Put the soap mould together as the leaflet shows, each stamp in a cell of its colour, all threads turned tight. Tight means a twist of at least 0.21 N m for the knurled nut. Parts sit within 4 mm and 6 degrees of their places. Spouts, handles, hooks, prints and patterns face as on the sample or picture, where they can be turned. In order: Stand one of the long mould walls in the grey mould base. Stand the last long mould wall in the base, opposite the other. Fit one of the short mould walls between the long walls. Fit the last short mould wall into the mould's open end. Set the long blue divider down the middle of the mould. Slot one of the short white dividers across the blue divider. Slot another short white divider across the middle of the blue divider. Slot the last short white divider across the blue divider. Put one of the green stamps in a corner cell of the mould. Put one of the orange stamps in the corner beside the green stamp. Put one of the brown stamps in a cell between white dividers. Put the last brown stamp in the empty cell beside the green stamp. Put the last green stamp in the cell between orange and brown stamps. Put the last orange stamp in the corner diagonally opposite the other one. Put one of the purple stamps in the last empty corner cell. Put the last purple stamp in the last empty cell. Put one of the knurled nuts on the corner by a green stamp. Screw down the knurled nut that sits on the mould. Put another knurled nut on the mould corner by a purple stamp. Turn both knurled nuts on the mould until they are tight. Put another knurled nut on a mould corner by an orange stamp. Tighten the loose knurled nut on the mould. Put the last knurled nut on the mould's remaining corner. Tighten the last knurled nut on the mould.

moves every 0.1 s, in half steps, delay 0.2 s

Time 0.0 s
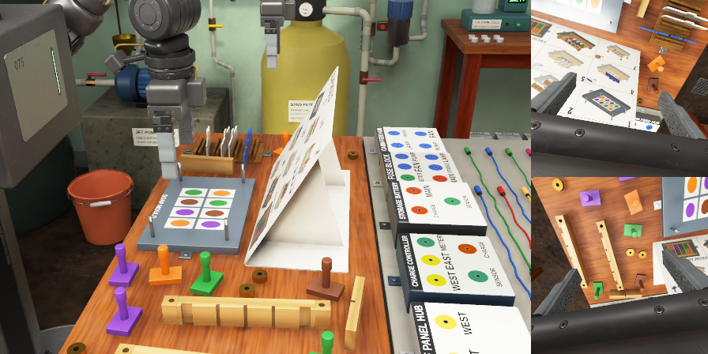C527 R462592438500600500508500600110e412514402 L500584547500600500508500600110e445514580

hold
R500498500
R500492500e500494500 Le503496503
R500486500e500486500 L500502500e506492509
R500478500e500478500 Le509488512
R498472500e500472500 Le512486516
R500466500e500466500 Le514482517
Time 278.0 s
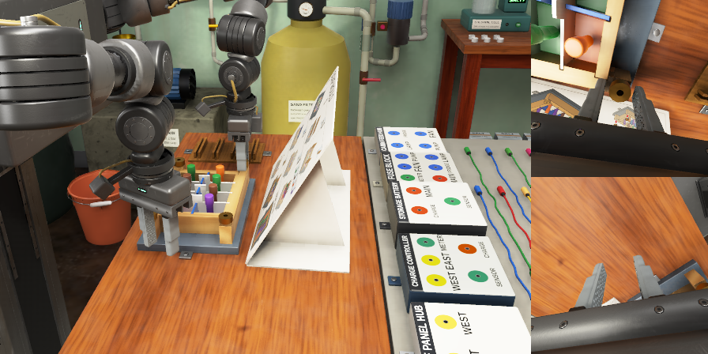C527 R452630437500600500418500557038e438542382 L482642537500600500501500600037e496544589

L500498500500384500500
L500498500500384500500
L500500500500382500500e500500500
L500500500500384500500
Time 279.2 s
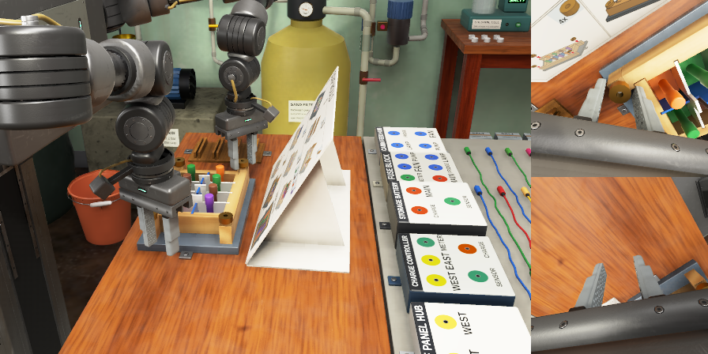C527 R452630437500600500418500557038e439542382 L482642537500600500427500432037e496546590

L500500500500386500500
L498498500500384500500
L500500500500384500500e500500498
L500500500500384500500
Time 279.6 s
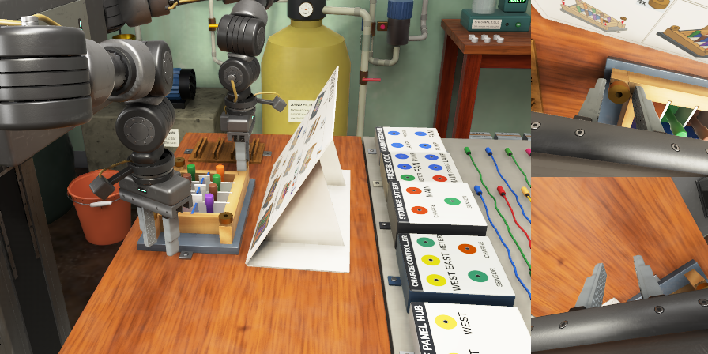C527 R452630437500600500418500557038e439542382 L482642537500600500497500400037e496546590

L500500500500382500500
L498498500500382500500
L500500500500384500500e500498498
L500500500500384500500
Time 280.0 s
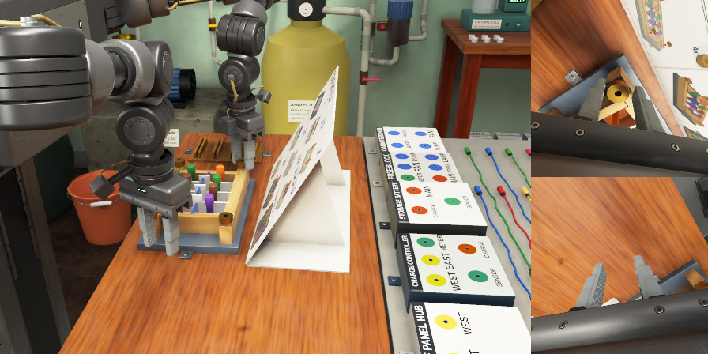C527 R452630437500600500418500557038e438542382 L482642537500600500569500428037e496547590

L500500500500384500500
L500500500500382502500
L500500500500384500500e500502502
L500500500500408500500
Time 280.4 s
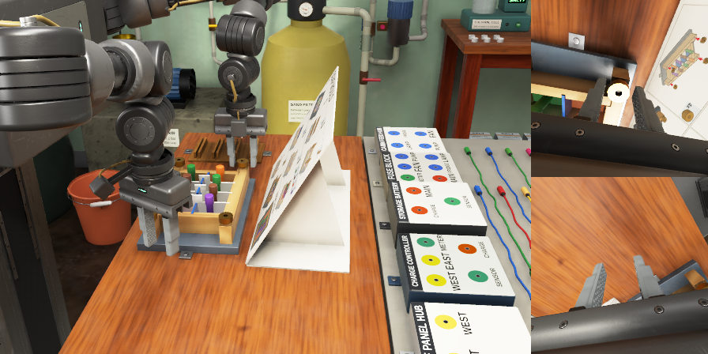C527 R452630437500600500418500557038e438542382 L482642537500600500600500497037e496547590

L500500500500450500500
hold
L500500500500498500500
L498500500500500500463
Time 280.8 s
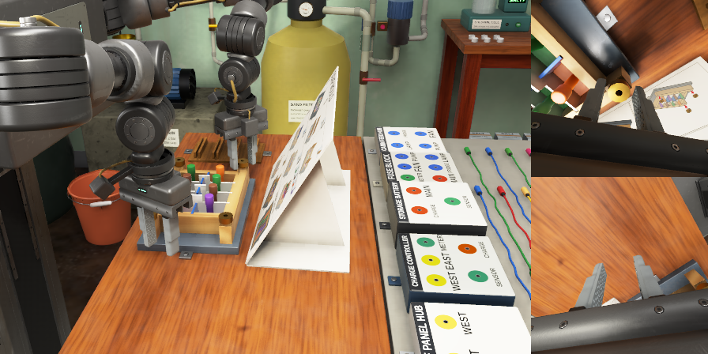C527 R452630437500600500418500557038e438542382 L482642537500600500583500555037e496548590

hold
hold
hold
hold
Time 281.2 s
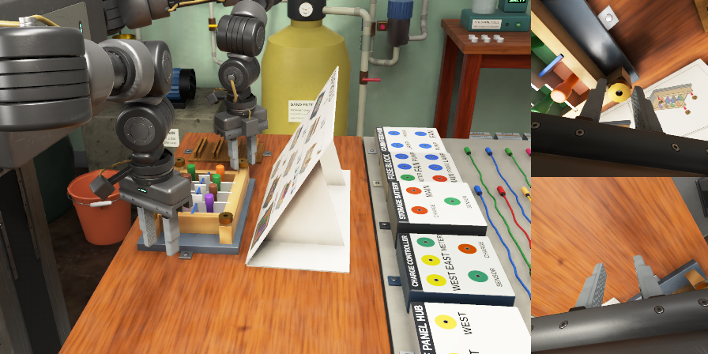C527 R452630437500600500418500557038e438542382 L482642537500600500583500556028e496548590

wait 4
L502502500
L502502500500524500500
L502502500500566500500
L502502500500600500500e501494496
L502502500500614500500
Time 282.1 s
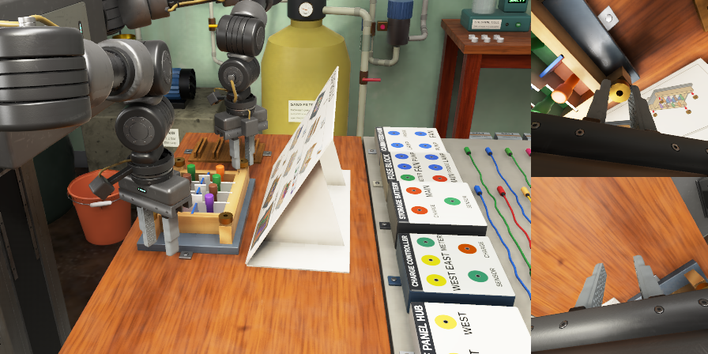C527 R452630437500600500418500557038e438542382 L482642537500600500585500552025e496548590

L502502500500616500500
L502502500500616500500
L502502500500618500500e500496500
L502502500500618500500
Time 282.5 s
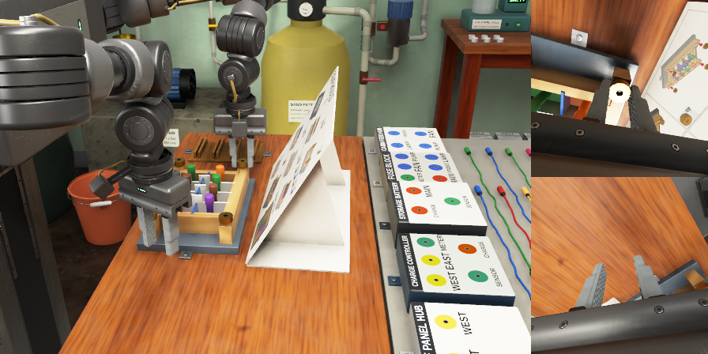C527 R452630437500600500418500557038e438542382 L482642537500600500599500485025e496547590

L502502500500618500500
L502502500500618500500
L504500499500618500500e500494502
L504500499500618500500
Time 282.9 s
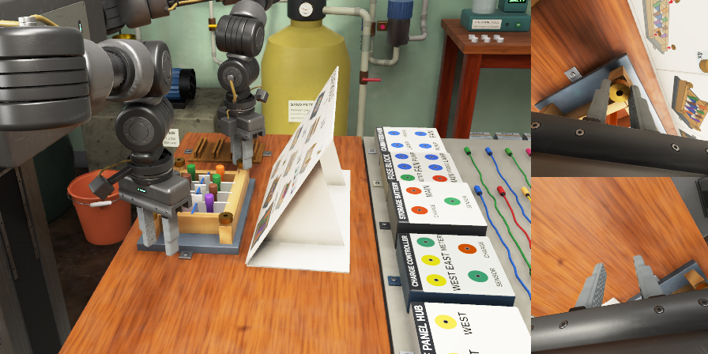C527 R452630437500600500418500557038e438542382 L482642537500600500559500419025e496547589

L504500499500618500500
L504500499500616500500e500496500
L504500499500616500500
L504500499500618500500
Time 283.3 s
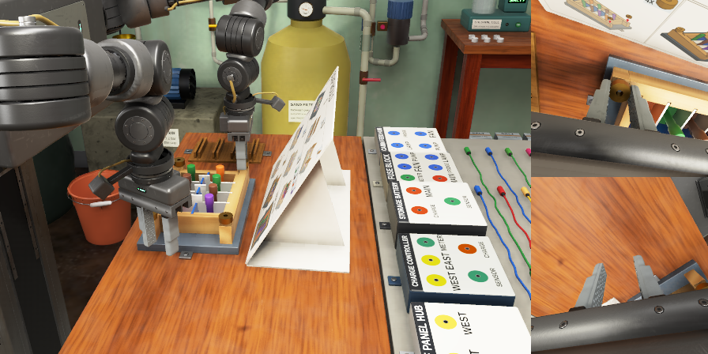C527 R452630437500600500418500557038e438542382 L482642537500600500484500401025e496546589

L503500497500618500500e500496500
L503500497500616500500
L503500497500618500500
L503500497500618500500e501492496
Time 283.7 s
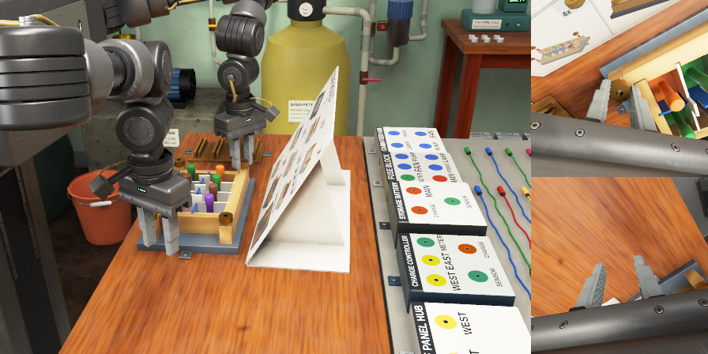C527 R452630437500600500418500557038e438542382 L482642537500600500419500441025e496546589

L502500498500618500500
L502500498500618500500
L502500498500618500500
L502500498500620500500
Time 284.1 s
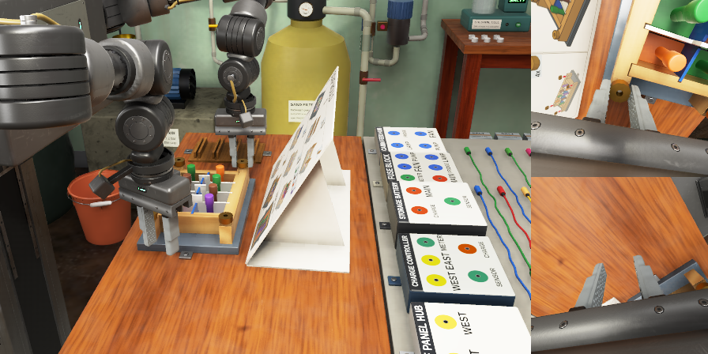C527 R452630437500600500418500557038e438542382 L482642537500600500401500516025e496545589

L502500498500618500500e499494496
L502500498500618500500
L502500498500618500500
L500500498500618500500
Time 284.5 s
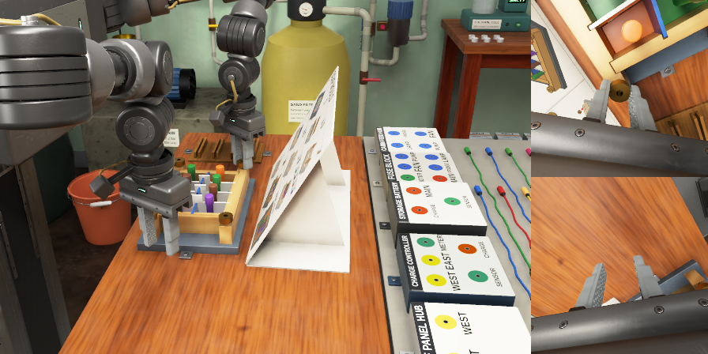C527 R452630437500600500418500557038e439542382 L482642537500600500441500581025e496545589

L500500498500592500500
L500500498500552500500e501494494
hold
hold
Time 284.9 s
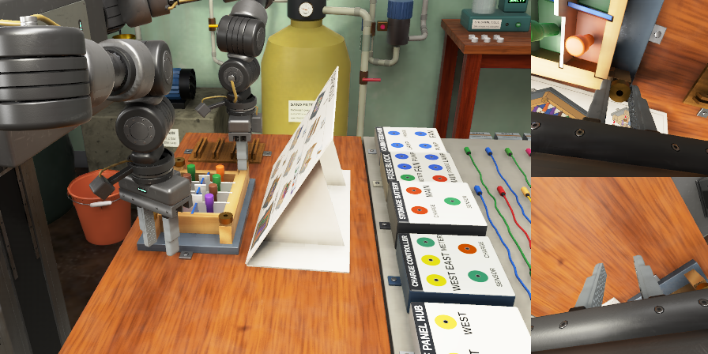C527 R452630437500600500418500557038e438542382 L482643537500600500512500599025e496545589

L500500500500500500500
hold
hold
L500500500500500500512
hold
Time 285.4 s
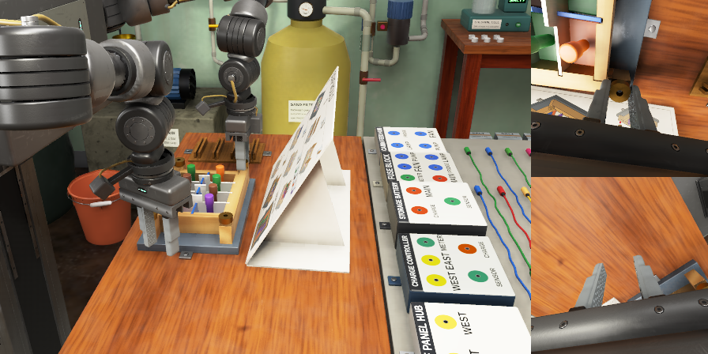C527 R452630437500600500418500557038e438542382 L482643537500600500519500598025e496544588

hold
hold
L500500500500492500500
L500500500500456500500
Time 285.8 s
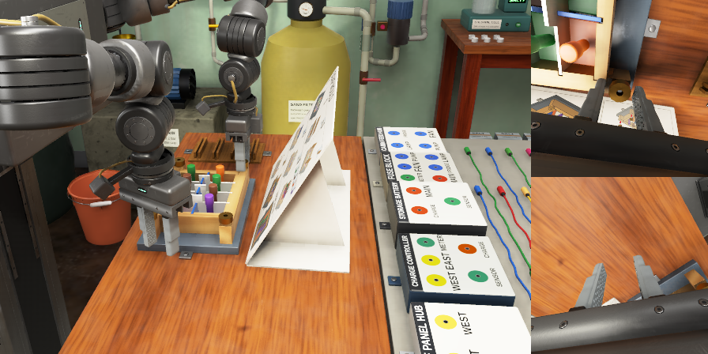C527 R452630437500600500418500557038e438542382 L482643537500600500519500598037e496544588

L500500500500416500500
L500498500500392500500
L500498500500384500500e498500502
L500500500500382500500
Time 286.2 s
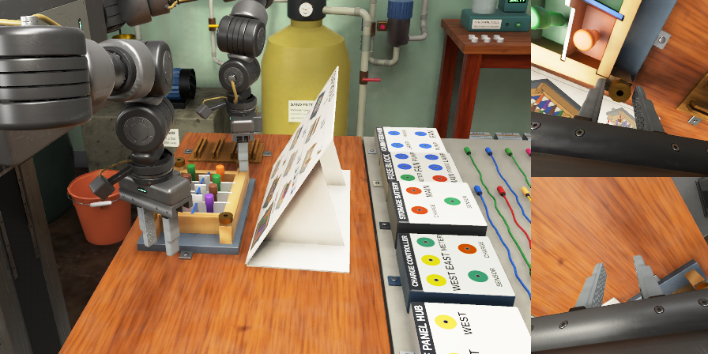C527 R452630437500600500418500557038e438542382 L482643537500600500483500599037e496544589

L500500500500384500500
L500498498500386500500e501500496
L500500500500384500500
L500500500500382500500
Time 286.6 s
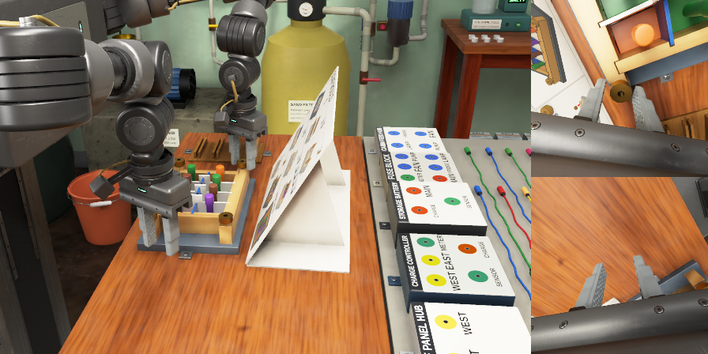C527 R452630437500600500418500557038e438542382 L482642537500600500418500558037e496545589

L498502500500382500500
L498500500500384500500e499500496
L500500500500384500500
L500498500500384500500
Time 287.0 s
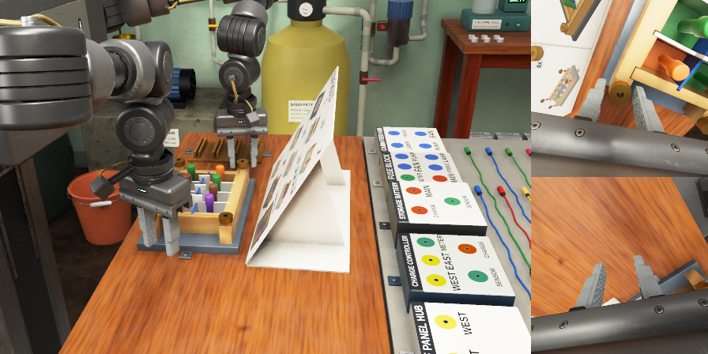C527 R452630437500600500418500557038e439542382 L482643537500600500401500483037e496546589

L500500500500382500500
L500500500500384500500e500500498
L500500500500382500500
L500500500500384500500
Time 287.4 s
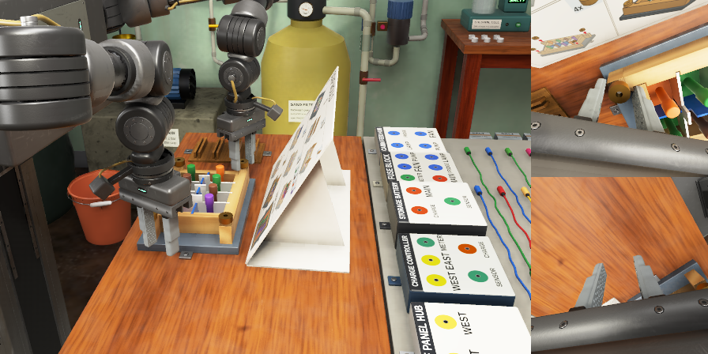C527 R452630437500600500418500557038e438542382 L482642537500600500442500418037e496546590

L498500500500384500500
L500500500500384500500e500500498
L500500500500384500500
L500500500500384500500
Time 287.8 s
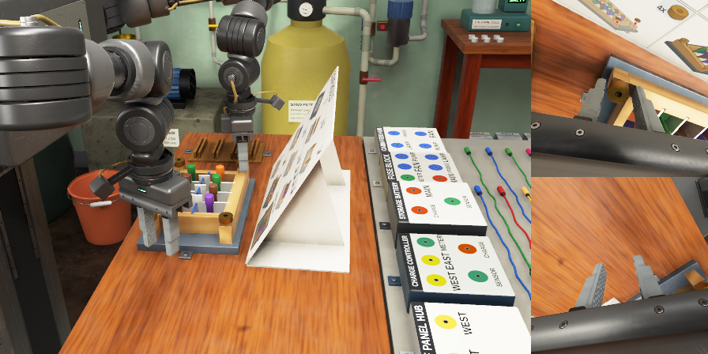C527 R452630437500600500418500557038e438542382 L482643537500600500517500401037e496547590

L498500500500384500500
L500498502500384500500e499498496
L500498500500392500500
L500500500500428500500
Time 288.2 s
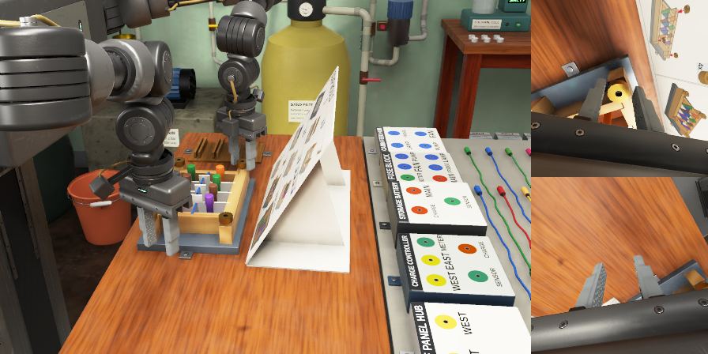C527 R452630437500600500418500557038e438542382 L482643537500600500582500442037e496548590

L500502500500468502500
L500500500
L500498500500500500463
hold
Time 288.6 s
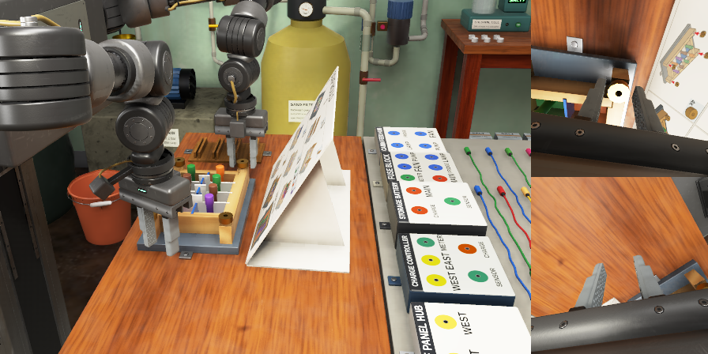C527 R452630437500600500418500557038e438542382 L482643537500600500598500481037e496547590

L500500500
hold
hold
hold
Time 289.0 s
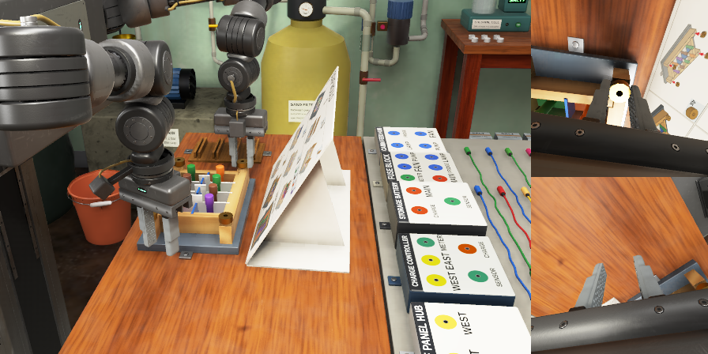C527 R452630437500600500418500557038e438542382 L482642537500600500598500481025e496547590

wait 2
L502502500
hold
L502502500500506500500
L502502500500542500500
L502502500500582500500
L502502500500610500500e500496498
L502502500500614500500
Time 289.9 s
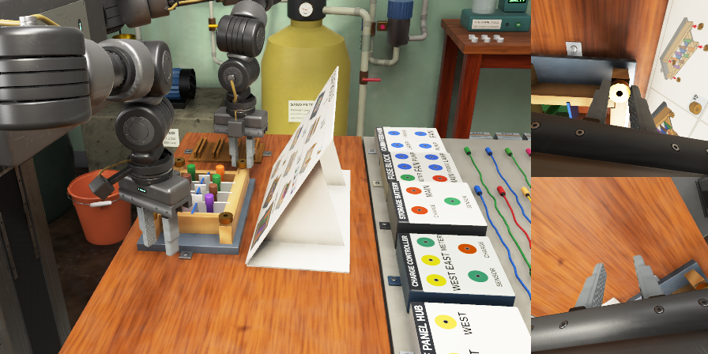C527 R452630437500600500418500557038e438542382 L482642537500600500594500465025e496547590

L502502500500614500500
L502502500500616500500e502498498
L502502500500616500500
L502502500500616500500
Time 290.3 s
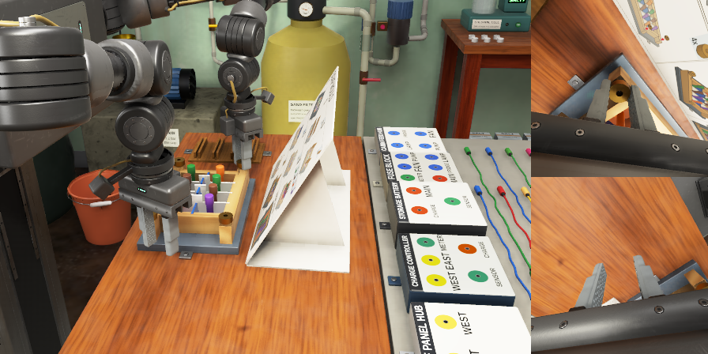C527 R452630437500600500418500557038e438542382 L482642537500600500544500410025e496547590

L502502500500616500500e500496498
L502502500500616500500
L502502500500616500500
L502502500500616500500
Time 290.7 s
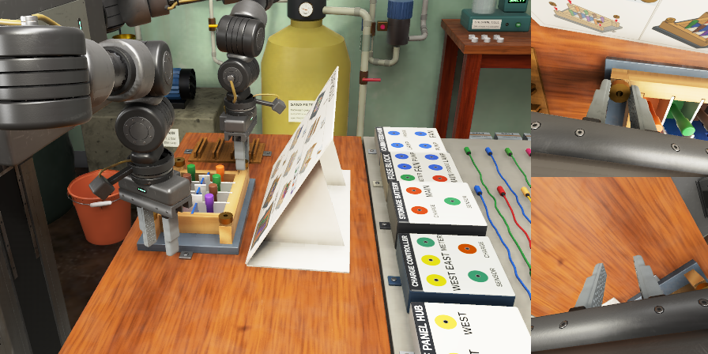C527 R452630437500600500418500557038e439542382 L482642537500600500469500405025e496546589

L502502500500614500500e500496498
L502502500500616500500
L502502500500616500500
L502502500500608500500
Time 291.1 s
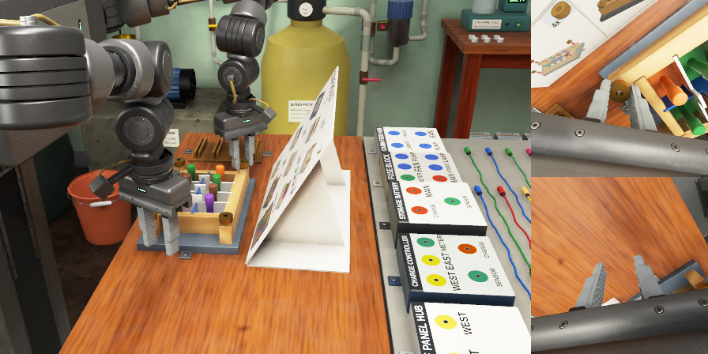C527 R452630437500600500418500557038e438542382 L482643537500600500411500454025e496546589

L502502500500574500500
hold
hold
hold
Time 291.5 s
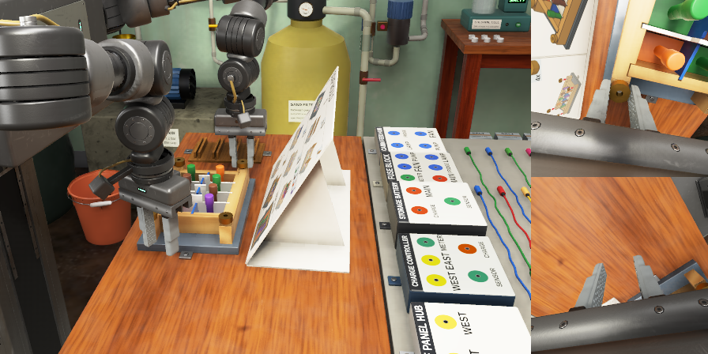C527 R452630437500600500418500557038e438542382 L482643537500600500401500512025e496546589

L502502500500536500500e500494498
L502502500500570500500
L502502500500592500500
L502502500500588500500
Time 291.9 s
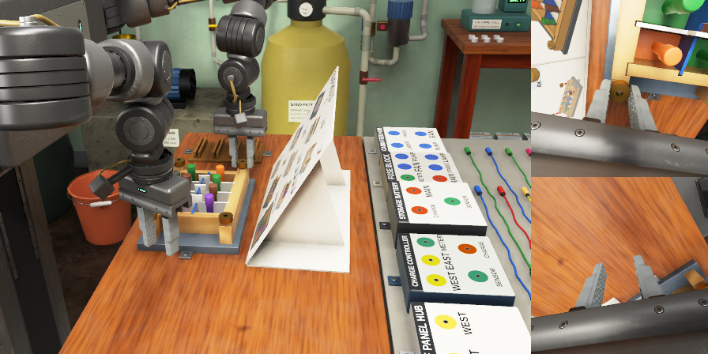C527 R452630437500600500418500557038e438542382 L482643537500600500404500526025e496546589

L502502500500560500500
hold
hold
hold
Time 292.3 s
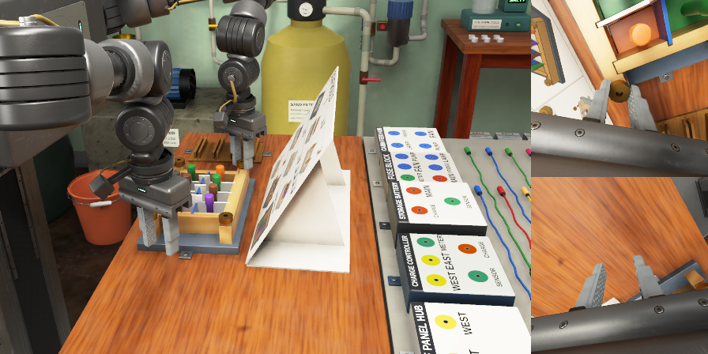C527 R452630437500600500418500557038e438542382 L482643537500600500426500567025e496545589

L502502500500504500513
hold
hold
L500500500
hold
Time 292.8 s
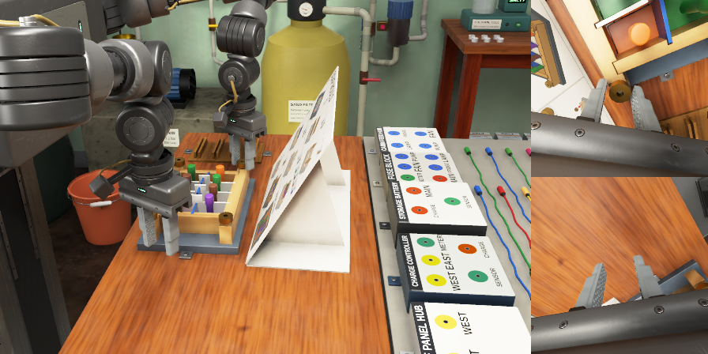C527 R452630437500600500418500557038e438542382 L482643537500600500427500568038e496546589

hold
L501488504
L502472508e494470508
L503454524
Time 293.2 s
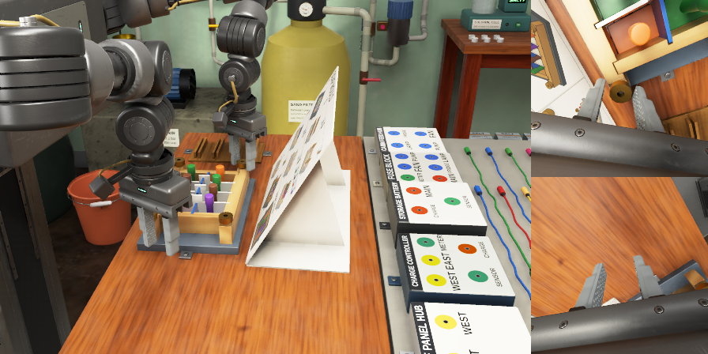C527 R452630437500600500418500557038e438542382 L482643537500600500428500569038e496546589

L506446546
L510444570
L514450589
L515460593
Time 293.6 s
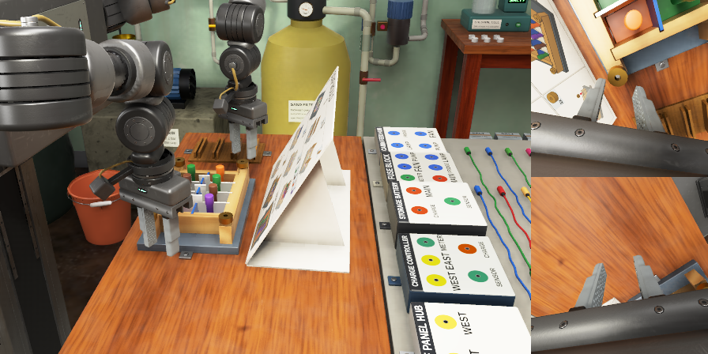C527 R452631437500600501418500557038e438542382 L483635541500600500428500569038e493539595

L513470583
L509478557
L504490526
hold
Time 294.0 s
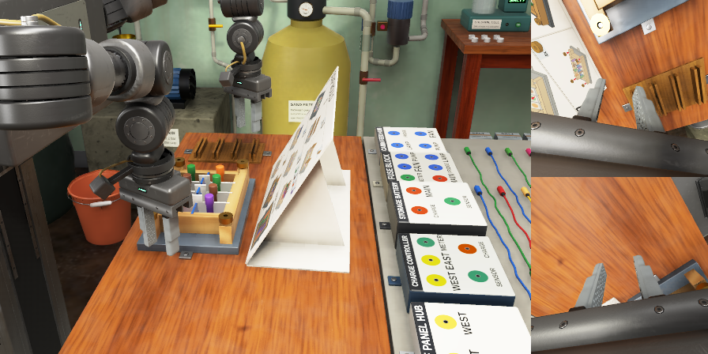C527 R452630437500600500418500557038e438542382 L486627558500600499428500569038e484535615

hold
hold
hold
hold
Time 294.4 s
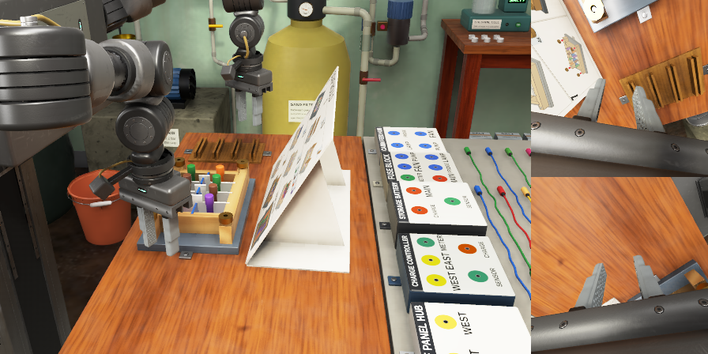C527 R452630437500600501418500557038e438542382 L486626562500600500428500569038e482535618

hold
hold
hold
hold
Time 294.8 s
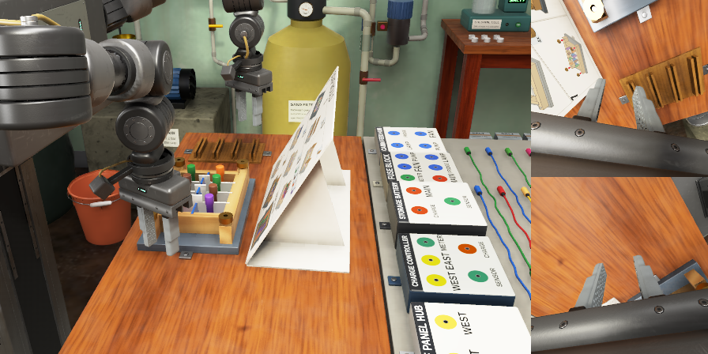C527 R452630437500600500418500557038e438542382 L486626562500600500428500569038e482535618

hold
hold
hold
hold
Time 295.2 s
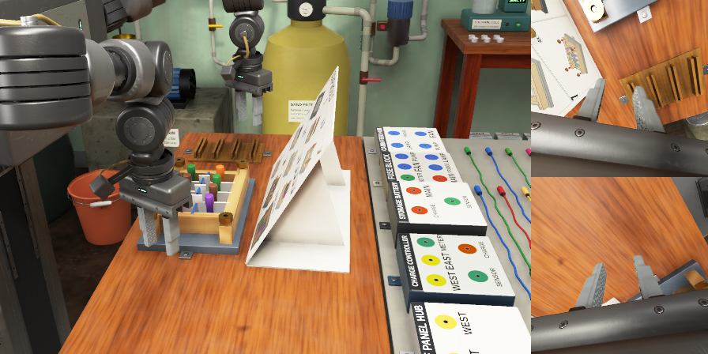C527 R452630437500600500418500557038e438542382 L486626562500600500428500569038e482535618

hold
hold
hold
hold
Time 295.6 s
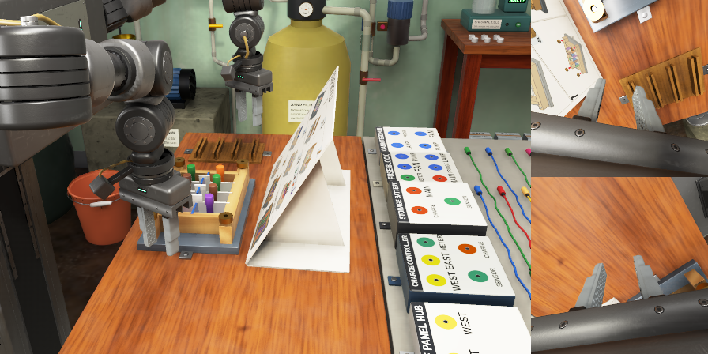C527 R452630437500600500418500557038e438542382 L486626562500600500428500569038e482535618

done
